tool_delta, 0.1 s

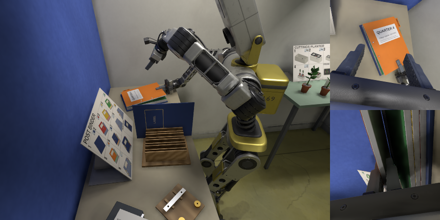R -71 685 1209, -93 9 -37, 8 100 3, 7. L -95 383 983, -53 75 39, 22 -31 92, 70. Base. Camera 1540, -1 59 81, 100 2 0

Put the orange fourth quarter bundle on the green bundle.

R500499500501500500493 L500500500
